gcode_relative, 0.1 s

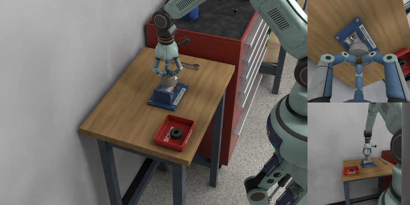R 441 -259 115, -1 0 -100, 8 100 0, 13, tips 0 -14 132, 13 7 132, -12 7 132. Base. Camera 538 982 1054, -2 -75 -66, -100 7 -5

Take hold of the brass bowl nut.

G91 G1 X0.0 Y0.0 Z0.0 A0.0 B0.0 C-10.9 S0.0
M100 (index) -0.8 -0.3 -1.1
